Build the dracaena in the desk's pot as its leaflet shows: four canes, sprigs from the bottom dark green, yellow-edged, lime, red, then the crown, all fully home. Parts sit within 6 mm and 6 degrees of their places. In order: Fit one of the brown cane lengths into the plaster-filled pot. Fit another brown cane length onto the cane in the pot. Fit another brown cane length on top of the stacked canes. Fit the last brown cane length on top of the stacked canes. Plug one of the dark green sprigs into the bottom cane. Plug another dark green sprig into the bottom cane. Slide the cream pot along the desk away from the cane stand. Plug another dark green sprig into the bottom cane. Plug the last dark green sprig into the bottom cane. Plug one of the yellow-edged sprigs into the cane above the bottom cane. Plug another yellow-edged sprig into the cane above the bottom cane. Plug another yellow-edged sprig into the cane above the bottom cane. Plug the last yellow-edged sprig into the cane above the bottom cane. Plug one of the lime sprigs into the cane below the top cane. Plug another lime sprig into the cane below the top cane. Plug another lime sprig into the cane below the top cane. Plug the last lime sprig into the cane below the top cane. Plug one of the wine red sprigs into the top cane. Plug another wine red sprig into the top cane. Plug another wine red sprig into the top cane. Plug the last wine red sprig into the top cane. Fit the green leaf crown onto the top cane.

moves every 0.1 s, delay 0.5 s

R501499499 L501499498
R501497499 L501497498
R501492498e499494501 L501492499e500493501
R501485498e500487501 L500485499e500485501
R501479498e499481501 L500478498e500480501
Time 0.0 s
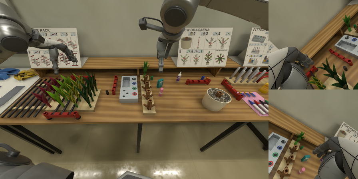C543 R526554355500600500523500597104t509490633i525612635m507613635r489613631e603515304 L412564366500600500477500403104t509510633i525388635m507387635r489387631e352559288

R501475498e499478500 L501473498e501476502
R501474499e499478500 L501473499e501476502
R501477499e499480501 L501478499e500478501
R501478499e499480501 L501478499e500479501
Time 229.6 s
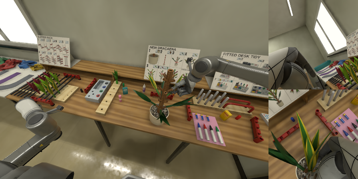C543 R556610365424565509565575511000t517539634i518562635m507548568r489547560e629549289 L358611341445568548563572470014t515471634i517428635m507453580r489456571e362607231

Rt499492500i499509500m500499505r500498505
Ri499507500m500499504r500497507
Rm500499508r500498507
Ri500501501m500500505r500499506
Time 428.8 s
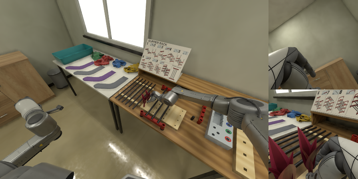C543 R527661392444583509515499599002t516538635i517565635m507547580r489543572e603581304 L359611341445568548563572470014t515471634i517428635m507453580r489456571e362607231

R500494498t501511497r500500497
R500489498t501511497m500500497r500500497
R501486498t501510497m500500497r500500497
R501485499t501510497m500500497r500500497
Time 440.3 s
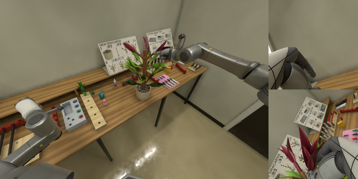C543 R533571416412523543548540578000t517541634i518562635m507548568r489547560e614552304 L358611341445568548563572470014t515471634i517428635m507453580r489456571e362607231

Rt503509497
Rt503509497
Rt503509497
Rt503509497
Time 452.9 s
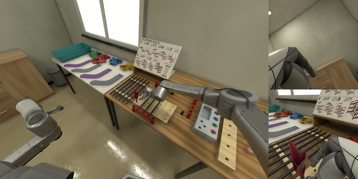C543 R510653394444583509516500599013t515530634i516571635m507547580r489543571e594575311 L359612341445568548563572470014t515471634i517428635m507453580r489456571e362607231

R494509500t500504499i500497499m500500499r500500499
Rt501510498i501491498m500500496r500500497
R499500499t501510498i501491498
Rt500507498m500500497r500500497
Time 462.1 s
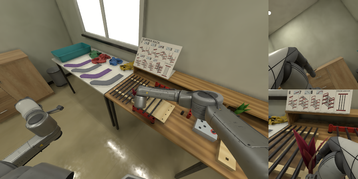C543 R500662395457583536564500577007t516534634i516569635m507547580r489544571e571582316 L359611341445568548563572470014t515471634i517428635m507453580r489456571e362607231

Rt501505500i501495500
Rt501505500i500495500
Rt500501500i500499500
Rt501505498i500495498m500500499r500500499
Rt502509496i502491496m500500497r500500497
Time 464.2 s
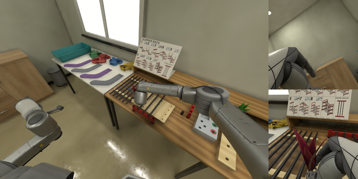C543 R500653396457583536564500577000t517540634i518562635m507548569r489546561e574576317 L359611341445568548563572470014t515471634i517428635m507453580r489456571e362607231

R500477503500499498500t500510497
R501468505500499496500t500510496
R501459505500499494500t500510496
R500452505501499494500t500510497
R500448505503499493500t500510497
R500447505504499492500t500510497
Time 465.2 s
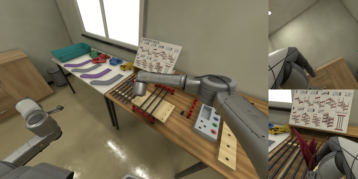C543 R500634398464586536563494577000t517541634i518562635m507548568r489547560e574563320 L359611341445568548563572470014t515471634i517428635m507453580r489456571e362607231

R499446498506499491500t500510497
R499447497505499492500t500510497
R500447497504499492500t500510496
R500447497504500492500t500510496
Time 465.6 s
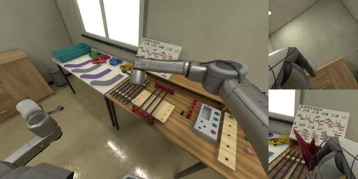C543 R501612400474587541560481578000t517541634i518562635m507548568r489547560e573549322 L359612341445568548563572470014t515471634i517428635m507453580r489456571e362607231

R499449496504500493500t500510497
R498451495503499494500t500510497
R499457495502499495500t500510497
R500465496502500496500t500510497
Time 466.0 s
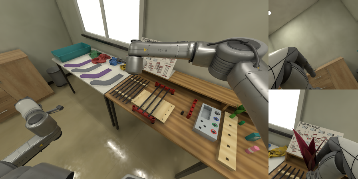C543 R501589401485586548556467576000t517541634i518562635m507548568r489547560e571532321 L359611341445568548563572470014t515471634i517428635m507453580r489456571e362607231

R500475497502500497500t500510497e495490498
R500483498501500498500t500510497e496495499
R501492498t500510497
Rt500510497
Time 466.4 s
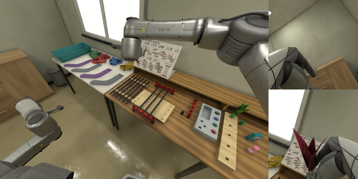C543 R500567400493585552551458575000t517541634i518562635m507548568r489547560e569518318 L359611341445568548563572470014t515471634i517428635m507453580r489456571e362607231

Rt500510496
Rt500510496
Rt500510497
Rt500510497
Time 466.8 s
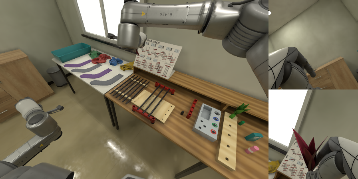C543 R500556399497584554549454574000t517541634i518562635m507548568r489547560e568512316 L359611341445568548563572470014t515471634i517428635m507453580r489456571e362607231

Rt500510497
Rt500510497
Rt500510497
Rt500510497
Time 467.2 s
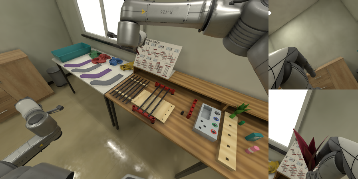C543 R500555399497584554549454574000t517541634i518562635m507548568r489547560e568512316 L359611341445568548563572470014t515471634i517428635m507453580r489456571e362607231

Rt500510497
Rt500510497
Rt500510497 B499499500
Rt500510496 B498496499
Rt500510496 B495491498
Rt500510497 B492486498
Rt500510497 B489482498
Rt500510497 B487477497
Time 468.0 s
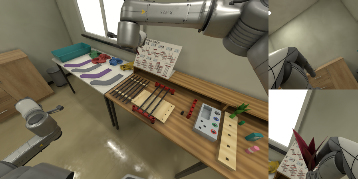C543 R500555399497584554549454574000t517541634i518562635m507548568r489547560e568512316 L359611341445568548563572470014t515471634i517428635m507453580r489456571e362607231

R501499498t500510497 B485473495
Rt500510497 B482469495
Rt500510497 B480465494
Rt500510497 B478460494
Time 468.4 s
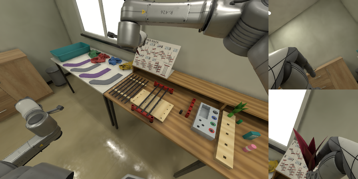C543 R500555398498584554548454574000t517541634i518562635m507548568r489547560e569512315 L359612340445569548563572470014t515471634i517428635m507453580r489456571e363607230

Rt500510497 B476457493
Rt500510497 B473453492
Rt500510496 B471450492
Rt500510496 B469448492
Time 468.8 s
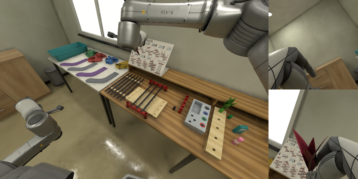C543 R500555398498584554549454574000t517541634i518562635m507548568r489547560e569512316 L359611340445568548563572470014t515471634i517428635m507453580r489456571e363607231

Rt500510497 B468446491
Rt500510497 B467442490
Rt500510497 B466440491
Rt500510497 B465439491
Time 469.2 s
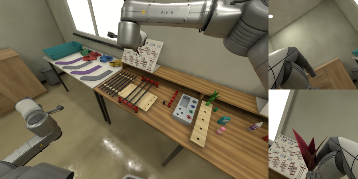C543 R500555398498584554549454574000t517541634i518562635m507548568r489547560e568512316 L359611340445568548563572470014t515471634i517428635m507453580r489456571e362607231

Rt500510497 B464438490
Rt500510497 B463436489
Rt500510497 B462435489
Rt500510497 B462435490
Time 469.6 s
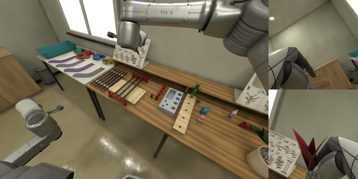C543 R500555399498584554548454574000t517540634i518562635m507548568r489547560e569512316 L359611341445568548563572470014t515471634i517428635m507453580r489456571e363607231

Rt500510497 B462435490
Rt500510497 B463435489
Rt500510497 B463436489
Rt500510497 B464436490
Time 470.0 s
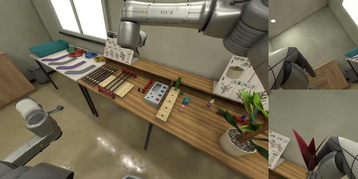C543 R500555399497584554548454574000t517541634i518562635m507548568r489547560e568512316 L359611341445568548563572470014t515471634i517428635m507453580r489456571e362607231

Rt500510496 B464438490
Rt500510496 B465439490
Rt500510497 B466441491
Rt500510497 B467443491
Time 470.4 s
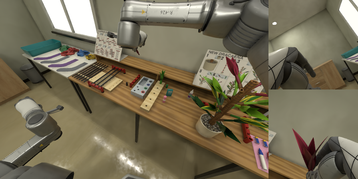C543 R500555399497584554549454574000t517541634i518562635m507548568r489547560e568512316 L359611341445568548563572470014t515471634i517428635m507453580r489456571e362607231

Rt500510497 B469447491
Rt500510497 B471450492
Rt500510497 B473452493
Rt500510497 B474455493
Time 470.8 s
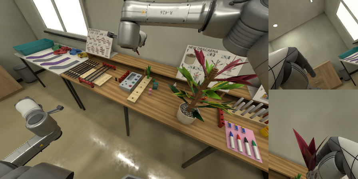C543 R500555399497584554549454574000t517541634i518562635m507548568r489547560e568512316 L359611341445568548563572470014t515471634i517428635m507453580r489456571e362607231

Rt500510497 B476459493
Rt500510497 B479463494
Rt500510497 B481467495
Rt500510497 B484471495
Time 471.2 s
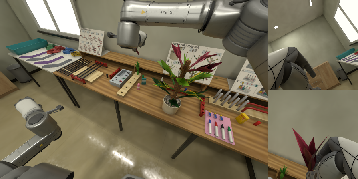C543 R500555399497584554549454574000t517541634i518562635m507548568r489547560e567512317 L359611341445568548563572470014t515471634i517428635m507453580r489456571e362607232

Rt500510497 B486475496
Rt500510497 B489480497
Rt500510497 B491485498
Rt500510496 B494489498
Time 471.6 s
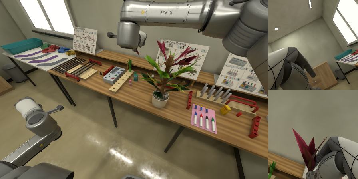C543 R500555399497584554549454574000t517541634i518562635m507548568r489547560e567512317 L359611341445568548563572470014t515471634i517428635m507453580r489456571e362607232

Rt500510496 B496493499
Rt500510497
Rt500510497
Rt500510497
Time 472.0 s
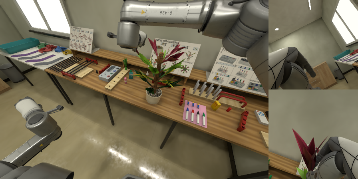C543 R500555399497584554549454574000t517541634i518562635m507548568r489547560e567512317 L358611341445568548563572470014t515471634i517428635m507453580r489456571e362607232

Rt500510497
Rt500510497
Rt500510497
Rt500510497
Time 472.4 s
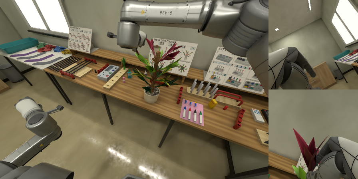C543 R500555399497584554549454574000t517541634i518562635m507548568r489547560e567512317 L359611341445568548563572470014t515471634i517428635m507453580r489456571e362607232

Rt500510497
Rt500510497
Rt500510497
R503499499t500510497
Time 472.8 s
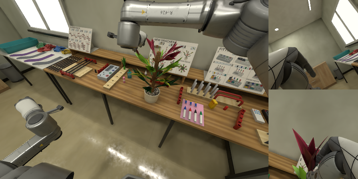C543 R500555399497584554549454574000t517541634i518562635m507548568r489547560e568512316 L359611341445568548563572470014t515471634i517428635m507453580r489456571e362607231

R506501501501501498500t500510497
R511503504501501496500t500510497
R516506506502502494500t500510497
R522509506502502492500t500510496
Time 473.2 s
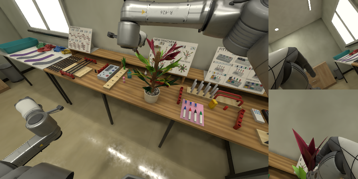C543 R500555399497584554549454574000t517541634i518562635m507548568r489547560e568512316 L359611341445568548563572470014t515471634i517428635m507453580r489456571e362607231

R526512503503503490500t500510496
R526512501504503489500t500510497
R522511499504502489500t499510497
R516509498503502490500t499510497
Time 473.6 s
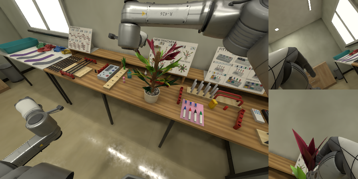C543 R502556400500584555548452573000t517541634i518562635m507548568r489547560e568512316 L359611341445568548563572470014t515471634i517428635m507453580r489456571e362607231

R509506498503501493500t499510497
R504503499502501496500t499510497
R502501499t499510497
Rt499510497
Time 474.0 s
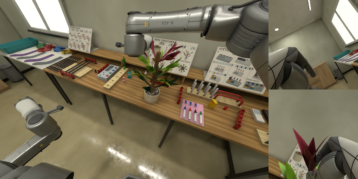C543 R513561402514580558543442569000t517541634i518562635m507548568r489547560e570512316 L359611341445568548563572470014t515471634i517428635m507453580r489456571e362607231

Rt499510497
Rt499510497
R501500499t499510496
R503501499500500499500t499510496
